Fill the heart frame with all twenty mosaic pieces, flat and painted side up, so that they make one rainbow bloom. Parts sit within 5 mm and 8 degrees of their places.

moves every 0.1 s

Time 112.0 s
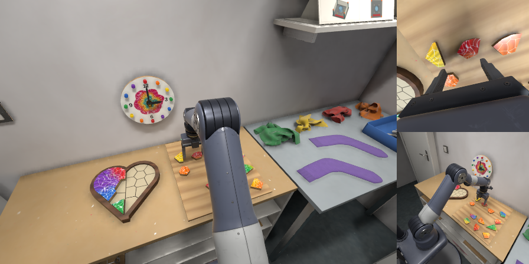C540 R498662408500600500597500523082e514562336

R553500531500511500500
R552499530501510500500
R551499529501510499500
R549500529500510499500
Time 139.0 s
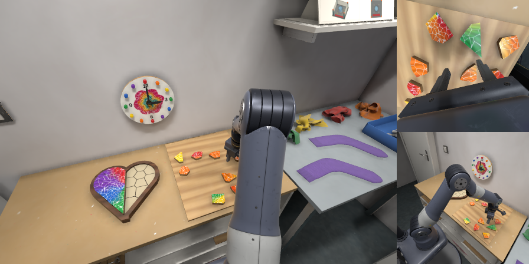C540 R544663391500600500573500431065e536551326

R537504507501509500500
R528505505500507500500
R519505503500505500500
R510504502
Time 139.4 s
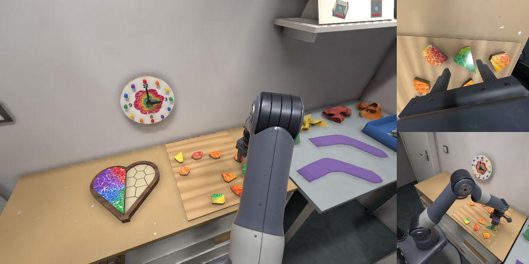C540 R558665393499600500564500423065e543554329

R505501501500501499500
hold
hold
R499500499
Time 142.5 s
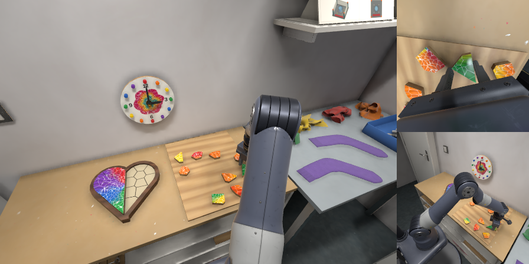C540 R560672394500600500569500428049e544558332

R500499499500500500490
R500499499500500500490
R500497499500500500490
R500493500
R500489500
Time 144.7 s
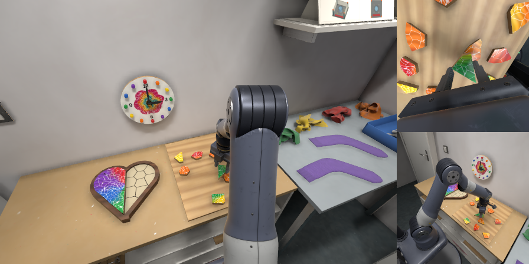C540 R525661382500600501578500437048e527545319

R440500479500495500500
R440500479500494501500
R442499479500494501500
R442499480500494501500
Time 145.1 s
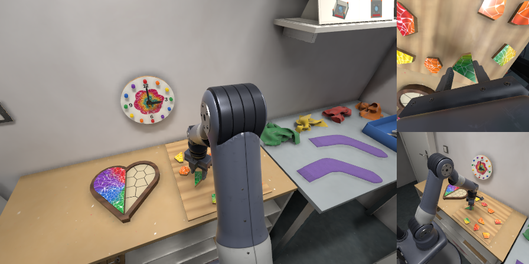C540 R498661373500600501583500444048e515543314

R441500480499494501500
R441500480499495500500
R440499479500495500500
R441499480500494501500
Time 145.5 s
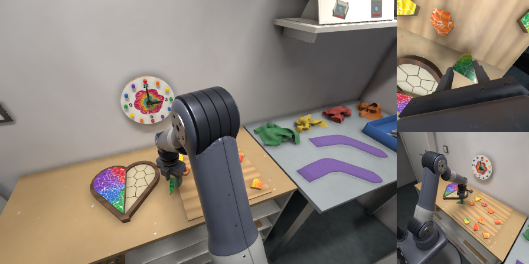C540 R475661364501600500587500450048e503544311

R442500480500494501500
R443500481500494501500
R447500482500495501500
R452501484500495501500
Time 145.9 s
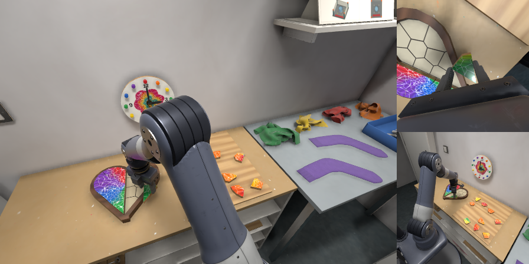C540 R450661356500600501591500458048e491548308

R460503487500496500500
R468505490500497500500
R478506492500498501500
R487505495500498501500
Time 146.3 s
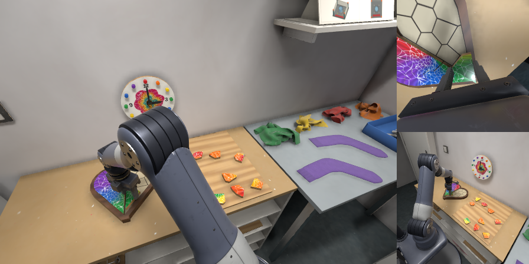C540 R433663350500600500593500463048e483552307

R494502498
R498500499
hold
hold
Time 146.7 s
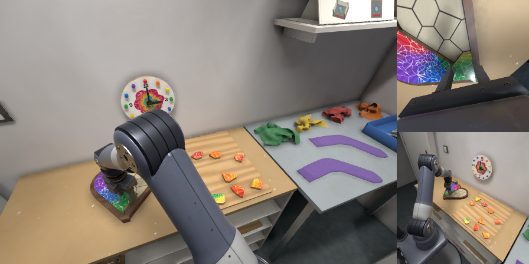C540 R430664349500600501593500464048e482553307

hold
hold
R502499500
R503499500
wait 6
R501500500
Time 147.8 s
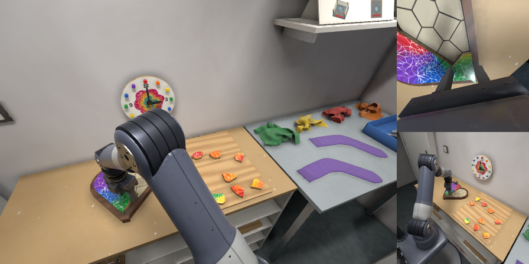C540 R430664349500600501593500464048e482553307

hold
R501502500
R501504500
R501505500
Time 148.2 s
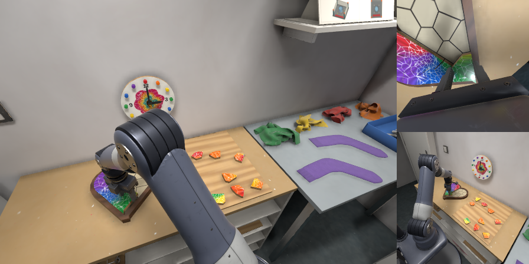C540 R430665349500600501593500464048e481553308

R501506500
R501505500
R501504499
R501503498
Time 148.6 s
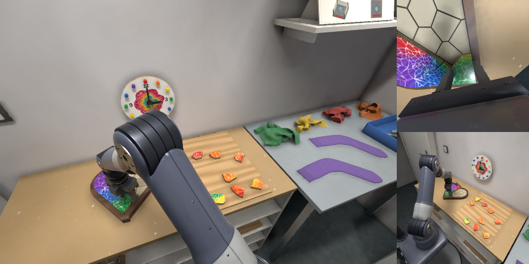C540 R430668349500600501593500464048e480554308

R501501497
R501500497
hold
R501499499
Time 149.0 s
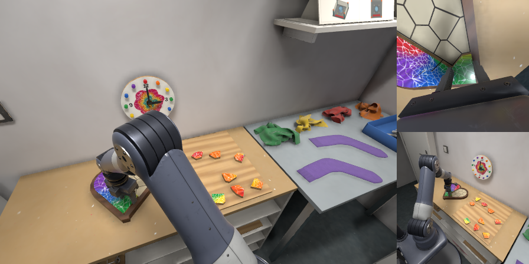C540 R430668348500600501593500464048e480554308

hold
hold
R501499500499500500510
R501499500500500500507
R501499500500500500500
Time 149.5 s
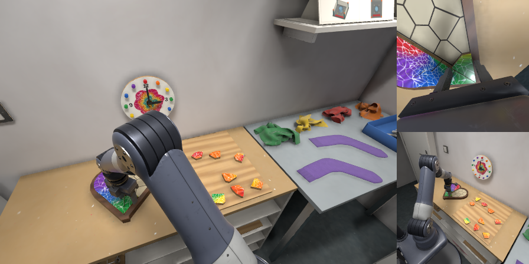C540 R430668348500600500593500464055e480555308

hold
R501498500
R501496499
R504493499
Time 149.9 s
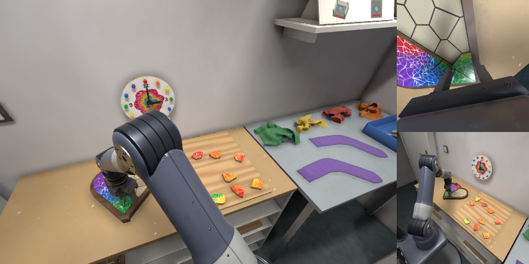C540 R430667348500600500593500464055e480554308

R508489500500499500500
R518487501500497500513
R531489501500496500500
R545493501500495500500
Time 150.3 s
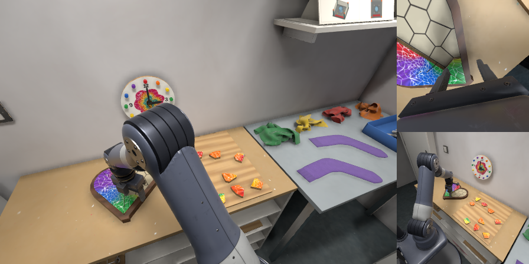C540 R440663349500600500595500469068e486550306

R555497502500493500500
R560499502500492500500
R562499502500493500500
R562499502500493500500
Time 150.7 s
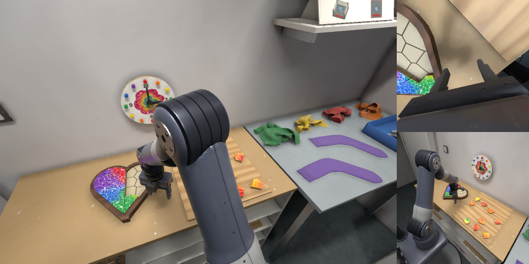C540 R466663350500600500598500479068e499543305

R563499502500492500500
R561499502500492500500
R562499502500492499500
R561499502500492499500
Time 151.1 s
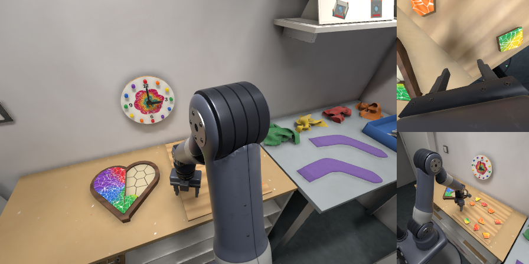C540 R490662351499600500600501490068e513538303

R558500502500493499500
R554501502500493499500
R547502502500494500500
R539504503500495500500
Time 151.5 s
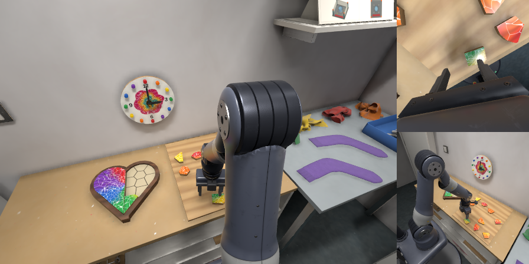C540 R515663352499600500600501501068e522537303

R529505502500496499500
R519505501500497499500
R511504501
R506502501
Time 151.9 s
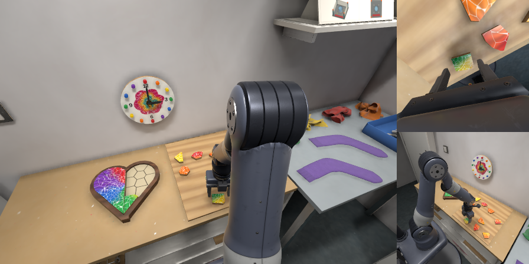C540 R523665353500600500600500505068e526537305

hold
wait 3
R500500499
R499500499
hold
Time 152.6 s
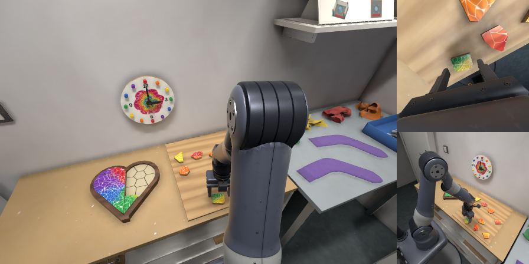C540 R523665353500600500600500505068e526537305

hold
R500500500
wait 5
R500501500
R500502500
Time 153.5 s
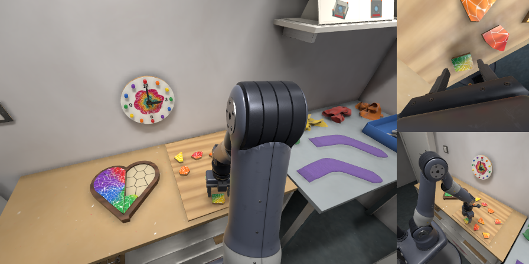C540 R523666353500600500600500505068e526538306

R500504501
R500506500
R500508500
R500510500
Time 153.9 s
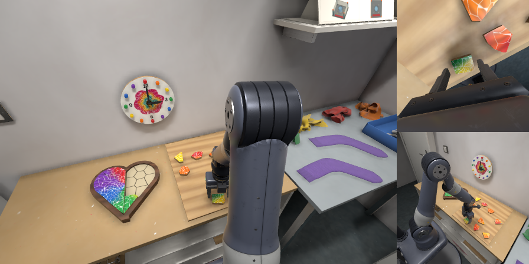C540 R523668353500600500600500505068e526539308

R500509500
R500507500
R501505499
R501503499
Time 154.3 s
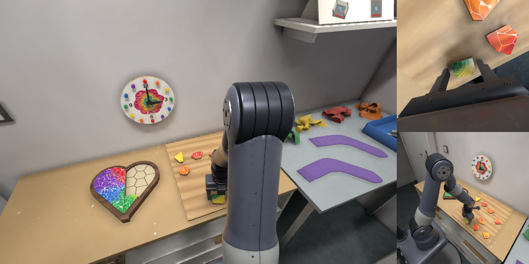C540 R523672353500600500600500505068e525540311

hold
hold
R500499500500500500460
R500499500500500500460
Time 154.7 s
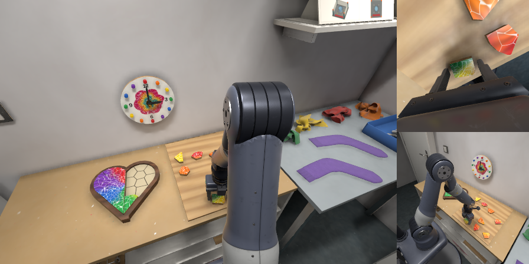C540 R523672353500600500600500505067e525541312

R500500500500500500460
R500500500500500500460
R500500500500500500490
R501500500500500500490
R501500499500500500490
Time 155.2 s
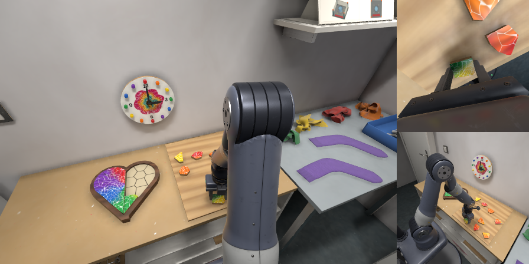C540 R523672353500600500600500505051e525541312

R500498499
R500496500
R500491500
R501488499
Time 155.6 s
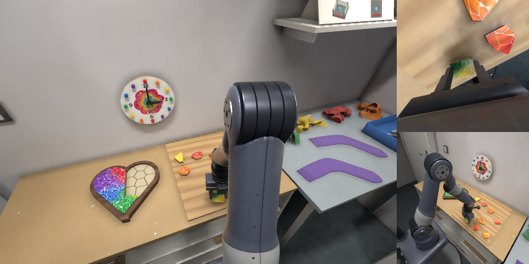C540 R523670353500600500600500505051e526540310

R500486499
R500486500
R500490500
R501494500
